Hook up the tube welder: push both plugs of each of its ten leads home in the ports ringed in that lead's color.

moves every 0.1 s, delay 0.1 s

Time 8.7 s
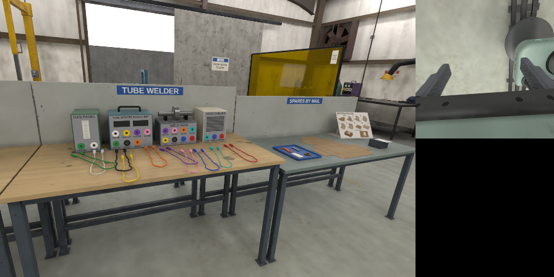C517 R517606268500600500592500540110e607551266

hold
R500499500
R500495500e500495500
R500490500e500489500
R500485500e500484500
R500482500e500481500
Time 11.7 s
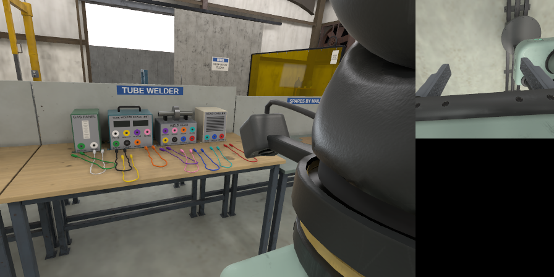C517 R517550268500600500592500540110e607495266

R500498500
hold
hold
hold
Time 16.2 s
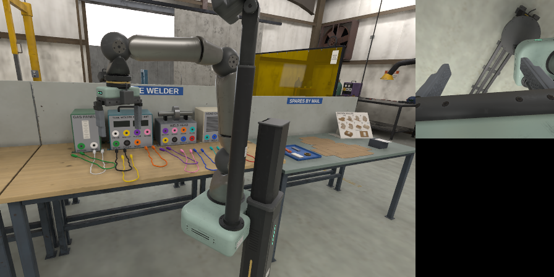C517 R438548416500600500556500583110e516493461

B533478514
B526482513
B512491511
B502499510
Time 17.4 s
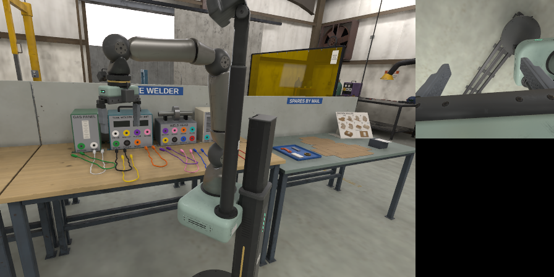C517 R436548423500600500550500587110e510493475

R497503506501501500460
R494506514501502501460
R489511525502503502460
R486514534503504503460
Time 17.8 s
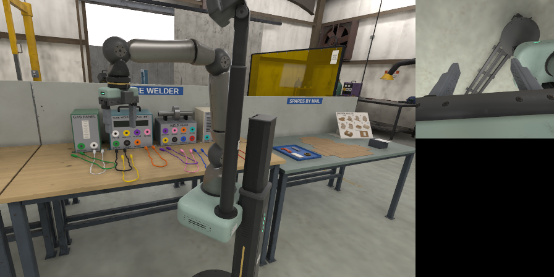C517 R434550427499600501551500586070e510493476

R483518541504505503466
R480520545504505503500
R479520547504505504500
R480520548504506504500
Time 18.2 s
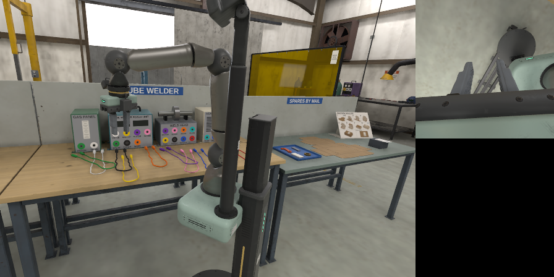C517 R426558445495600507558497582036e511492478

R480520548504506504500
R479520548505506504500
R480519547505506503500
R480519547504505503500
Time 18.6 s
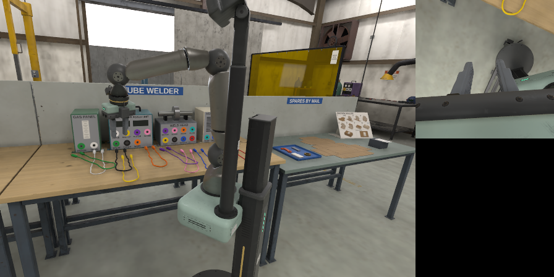C517 R417567466490598514565496576036e510492479

R479519548504505504500
R480519548505506504500
R480518548505506504500
R480518548505506504500
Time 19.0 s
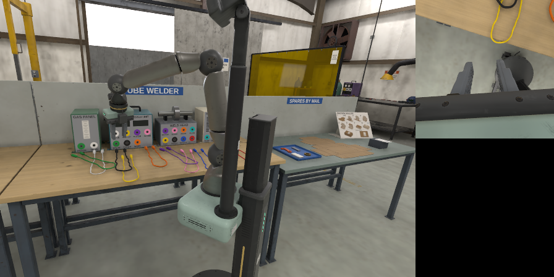C517 R406576490486596522572495569036e501494481

R480518548504506504500
R480518548504506504500
R479518548505505504500
R479517548505505504500
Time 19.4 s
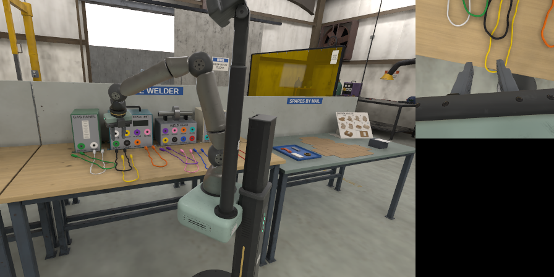C517 R398584509483594529578495563036e494496484

R480517548504506504500
R480518548504506504500
R480517547505505504500
R479517548505505504500
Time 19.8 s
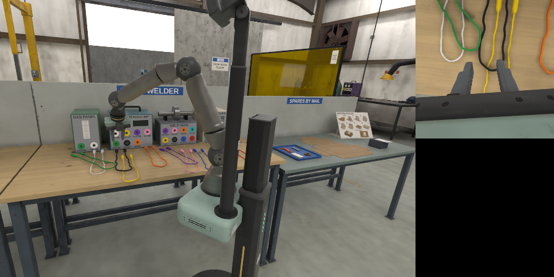C517 R389591530481591536583496555036e482500488

R479517548504506504500
R479518548504506504500
R480517548505506504500
R480517548505506504500
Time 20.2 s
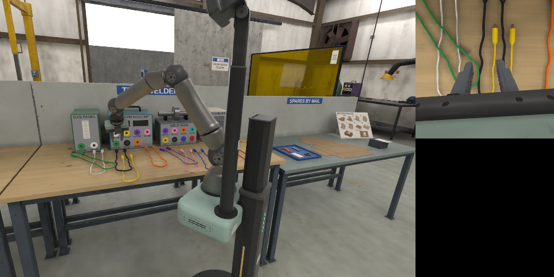C517 R379600554480587545589497546036e465510495

R480518548504505504500
R480518548504505504500
R480518547504505504500
R480520545504504503500
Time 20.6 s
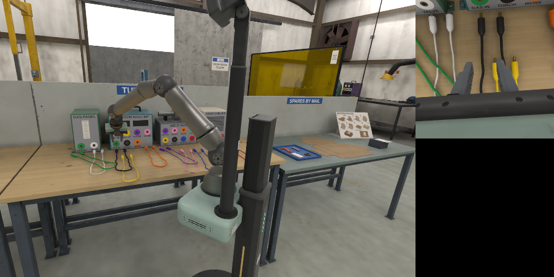C517 R371607573479584551592499540036e456519502

R482520540
R485519532
R490516520
R495513510
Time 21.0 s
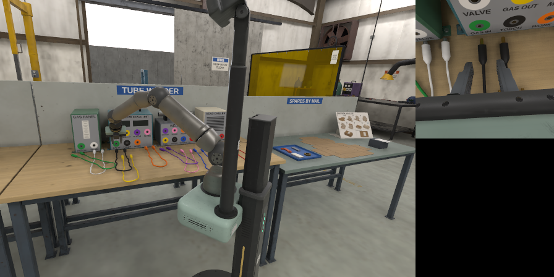C517 R363617589479582553593499537036e446535513

R498506503
R500502501
hold
hold
R498503501500501500500
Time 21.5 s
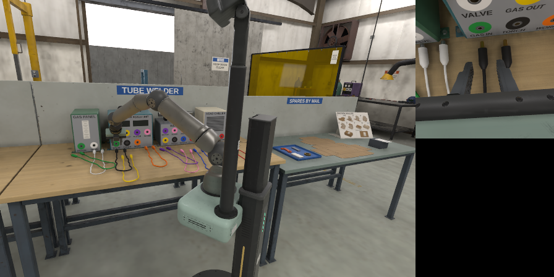C517 R363618590479582553593500537036e446536514

R497507504
R496514507
R495518510
R494522511
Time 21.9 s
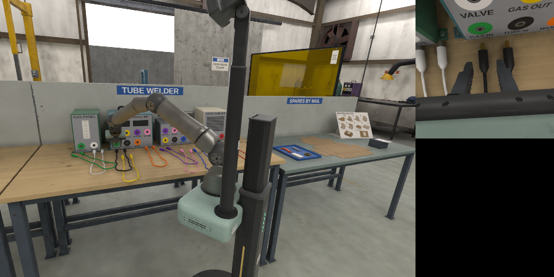C517 R361624593479582553593500537036e443542516

R494523510
R496519506
R498513503
R500507502
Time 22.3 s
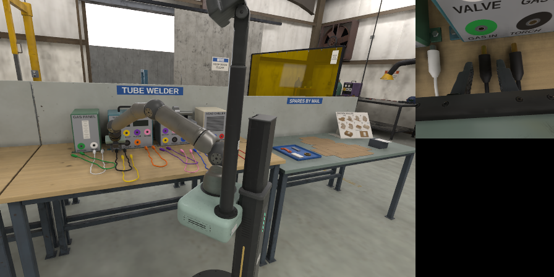C517 R359631596479582553593500537036e441548519

R501504501
hold
hold
R500500500500500500464
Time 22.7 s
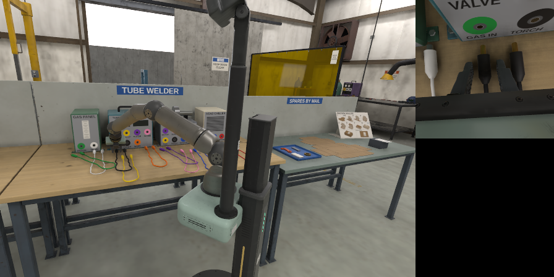C517 R359633596479582553593500537036e441549519

hold
hold
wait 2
R500495499
R502489497
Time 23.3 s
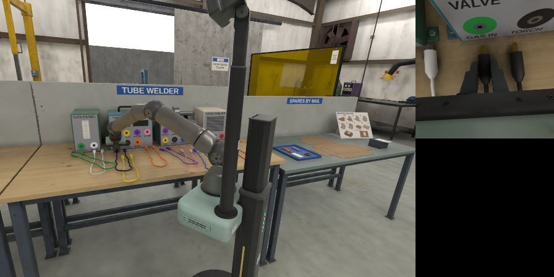C517 R359633596479582553593500537018e441549519

R507482493
R514479491500499500500
R527482494
R537488501500498500500
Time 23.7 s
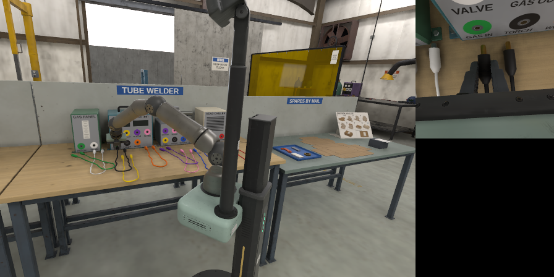C517 R363626594479582553593500537018e444541516

R532495512
R521500522
R508503523
R499501518500499500500
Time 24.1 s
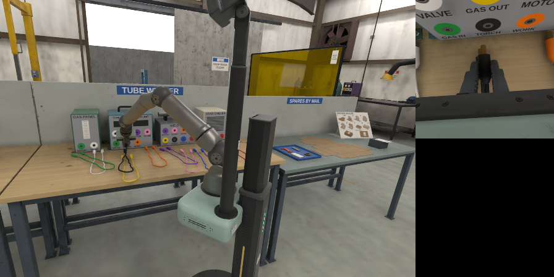C517 R376623600478582553592500539018e451533519

R496500511
R497500507
hold
hold
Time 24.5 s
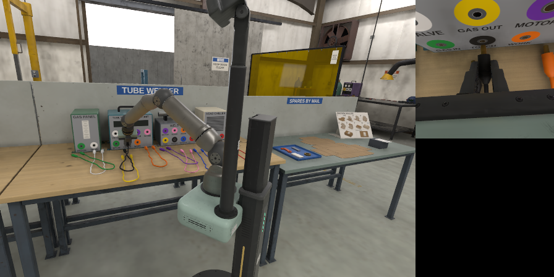C517 R375623604477582553592500540018e451535522

hold
R500500502500499500500
R499501503501498500500
R498501505
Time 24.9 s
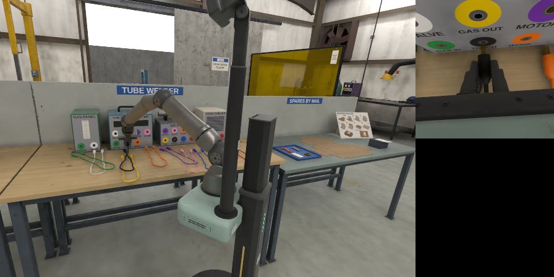C517 R374624605477581553591500541018e451536523

R498502506
R498501508500500501500
R497500509501500501500
R498499507
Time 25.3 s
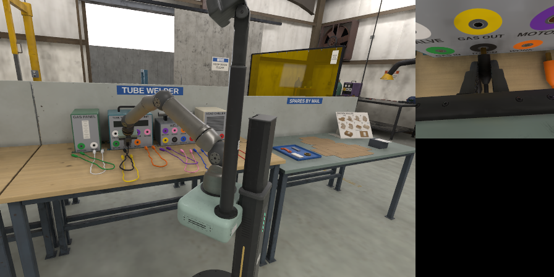C517 R373624607476581553591500541018e450537524

hold
hold
hold
R498499507
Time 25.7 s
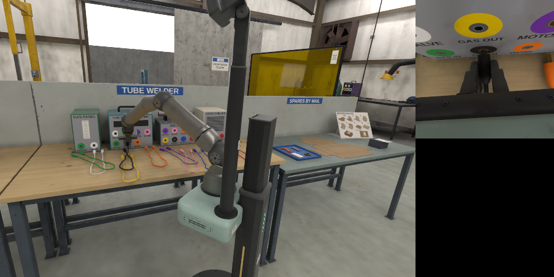C517 R373624608476581553591500541018e450538525

R497499511
R497499513502500501500
R496499515
R496499515
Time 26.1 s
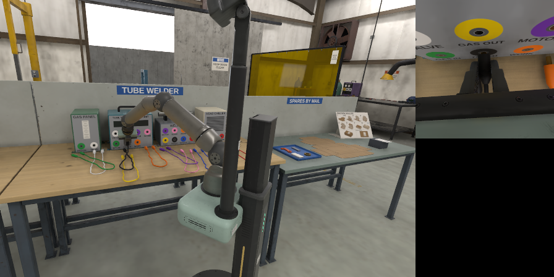C517 R373624609476581553591499541018e450539526

R496499514503500502500
R497499513
hold
hold
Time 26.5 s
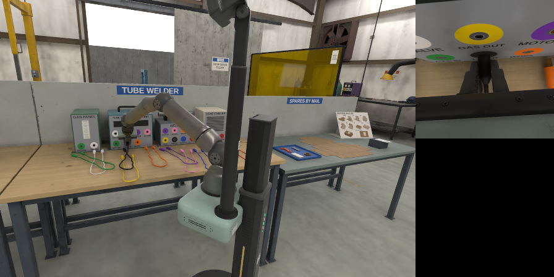C517 R372624610476581553591500541018e450540526

R499499506501500500500
R500500501500500500515
R500500500
hold
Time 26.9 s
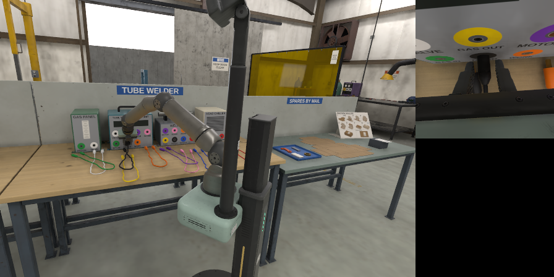C517 R373624610476582553591500541033e450539527

R499500498
hold
R501496497
R503492493500501500500
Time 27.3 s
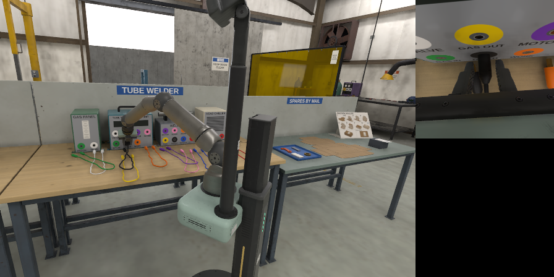C517 R372624609476581553591500541033e450539526

R505486487502503500500
R506482481505506501512
R505480473507509502500
R504482469509512502500
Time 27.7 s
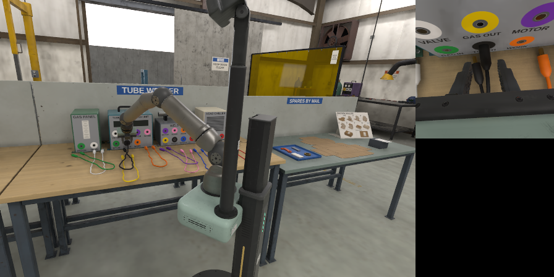C517 R375617603479578558594499535045e450533518

R501486466510513502500
R498491465510513502500
R497500470509511502500
R495507477508509502500e485515469
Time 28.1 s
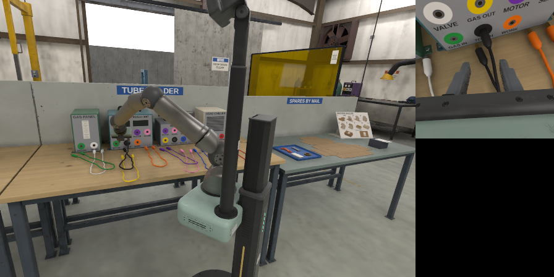C517 R375613587488567573599500516045e442532491

R496511489e489514485
R497510498501502500500e493510496
R499507501e497505500
Re500501500
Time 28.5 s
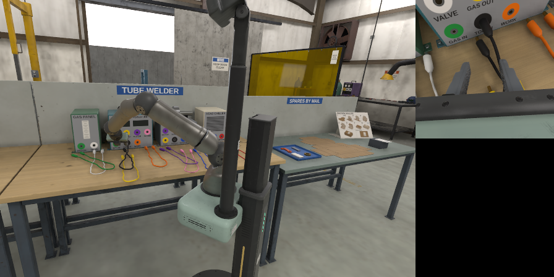C517 R374616584492564576599500511045e439536487

hold
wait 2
R498501498500500500460
R495501497500500500460
R492501495500499500461
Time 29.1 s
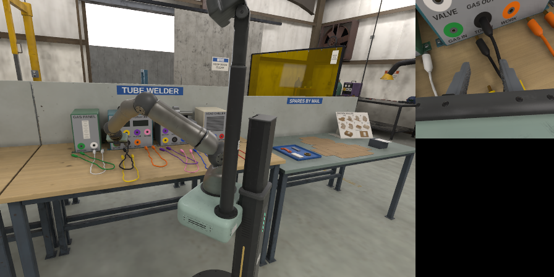C517 R373617583492564576599500511024e439537487

R491502496
R493505502
R497509510
R499513516
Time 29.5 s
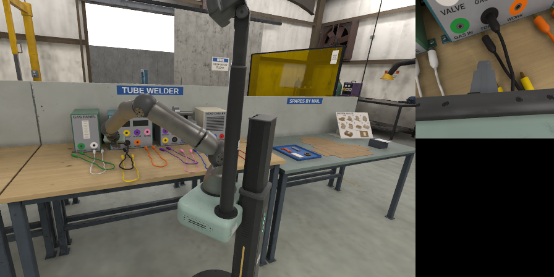C517 R370619583491564576599500511000e437540488

R499516519
R498516519
R499512516
R503507511
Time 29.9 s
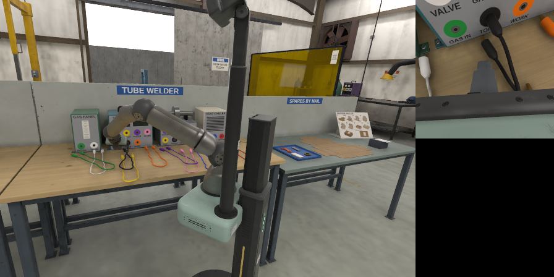C517 R369624590491564576599500511000e435545493

R507503509
R508501507
R507501505500500500540
R504500503500500500540
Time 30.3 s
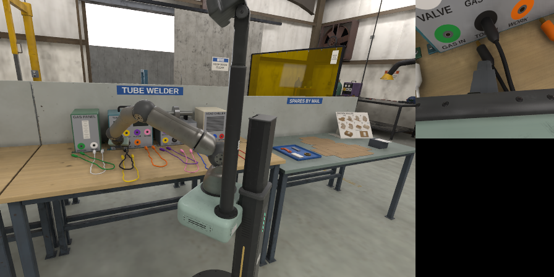C517 R372627595491564576599500511000e435546495

R501499501500500500535
hold
R503500500
R503502503
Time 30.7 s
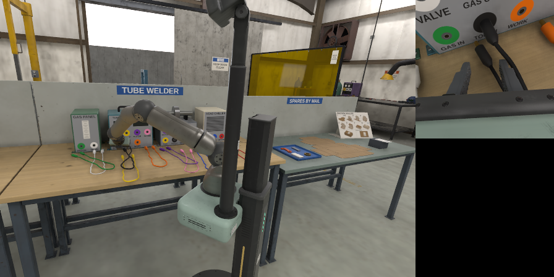C517 R371626595490564576599500513044e435546496

R503505506
R502508511
R501511515
R500512516
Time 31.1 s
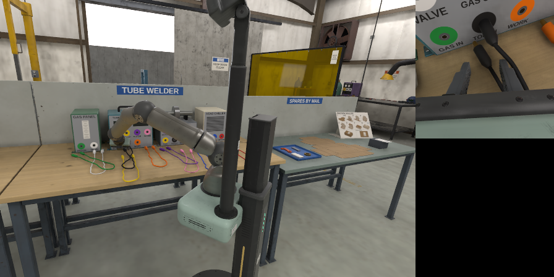C517 R372629598491565576599500512045e434549498

R500510514
R502507510
R502505507500500500460
R502503505500500500460
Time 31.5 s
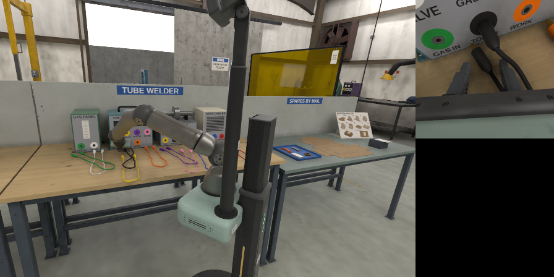C517 R371632601492564576599500511044e433552501

R501502504500499500468
R502502506
hold
hold
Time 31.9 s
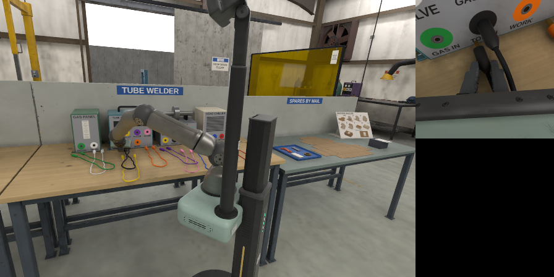C517 R371632601491565576599500512018e433551501

R499501504
R496500502
R492499498
R490497496
R492491498
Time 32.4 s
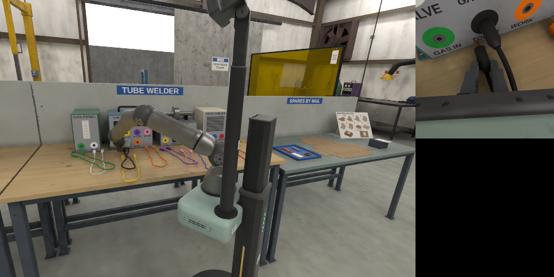C517 R370632600492565576599500511018e433552501

R496482500
R499469500
R504462500
R520467501
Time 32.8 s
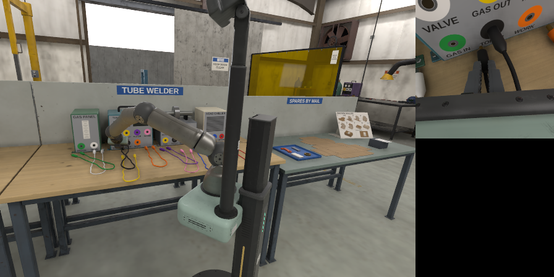C517 R368624599491565576599500512000e435548500

R524479499
R514491499
hold
hold
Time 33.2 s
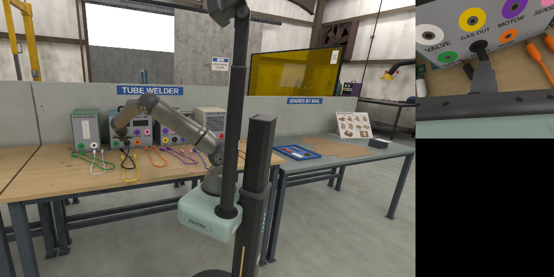C517 R376614599491564576599500512000e440538497

hold
R495501500498497500532
R489502500495493499500
R484504501493490498500
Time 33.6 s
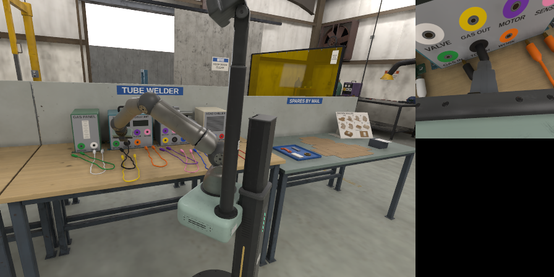C517 R375614599490565575599500513004e440538498

R481508500492487498500
R484513500492487498500
R489516501492488498500
R493515501495492499500
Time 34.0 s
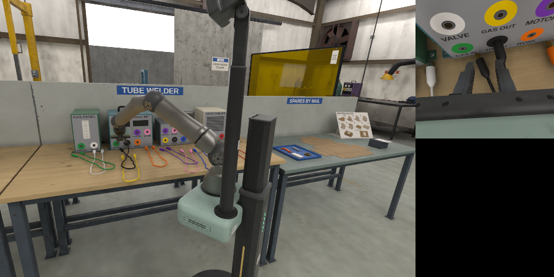C517 R368618599480574565595499530032e443537509

R498511501
R499506499
hold
hold
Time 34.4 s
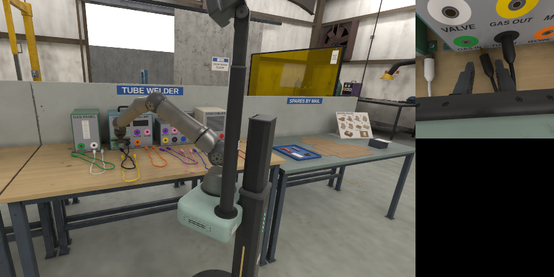C517 R366623599476577560593500537032e444539514

hold
R500504501
R500509502
R500515505
R499519507
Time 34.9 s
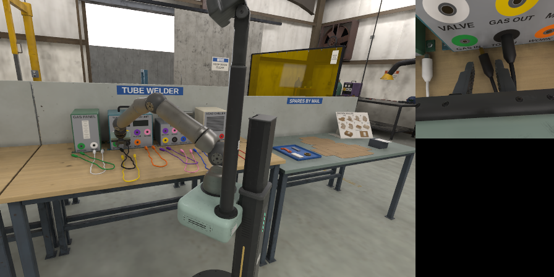C517 R366624600476577560593500537032e444540514

R499518507
R499513505
R499507503
R499504501
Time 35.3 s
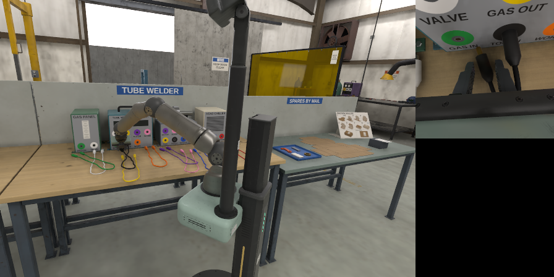C517 R365632602476577560593500537032e442545516

R500502500
hold
R500500500500500500468
R500500500
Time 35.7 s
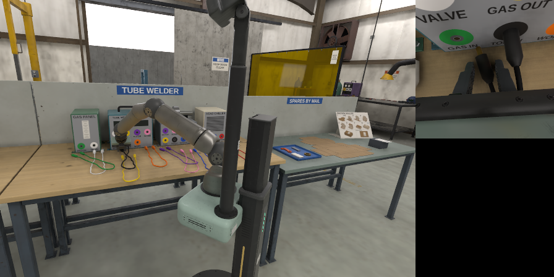C517 R365633603476577560593500537032e441546517

hold
hold
hold
hold
R501499499
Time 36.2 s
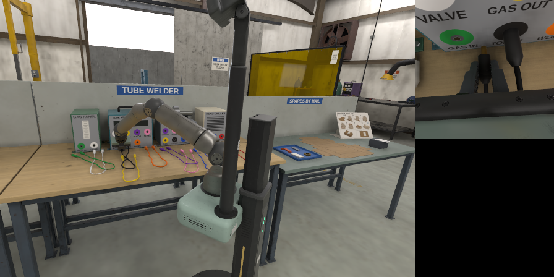C517 R365633603476576560593500537018e441546517

R501498498
R501497496
R502496495
R502489496
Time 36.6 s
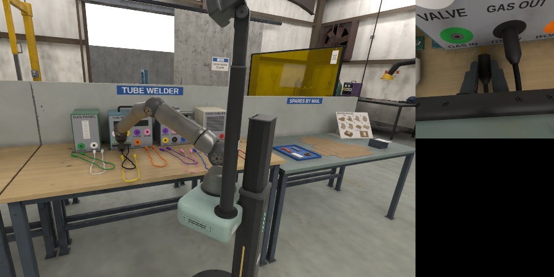C517 R366632601476577560593500537018e441545516

R501479498
R502467499
R507460500
R524466503
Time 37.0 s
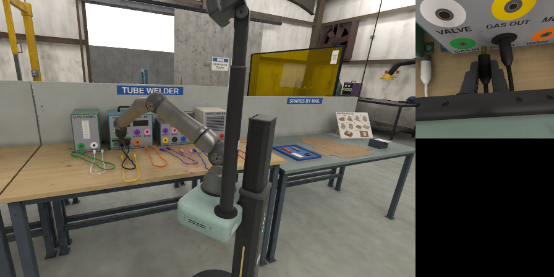C517 R367621601476576560593500537018e444539515

R542479506
R551490510
R553496511
R553500513499499500500
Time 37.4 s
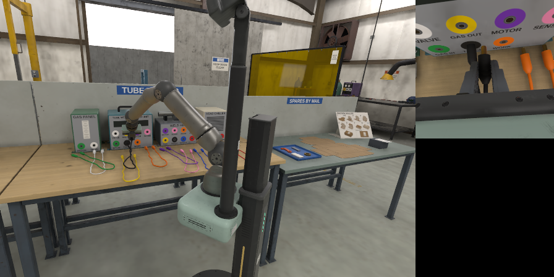C517 R385613604476576560593500537018e454525513

R553501515
R552501515500499500500
R552502515
R552502517500499499500
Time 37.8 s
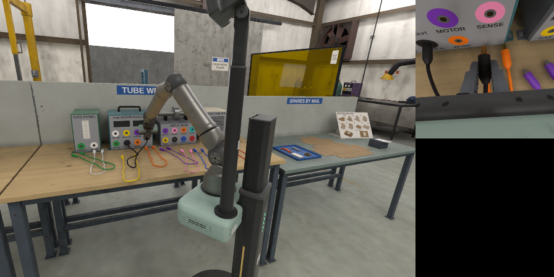C517 R408613611475576560592500538018e466517516

R552503518500498500500
R551504518
R551506518500499500500
R550508520
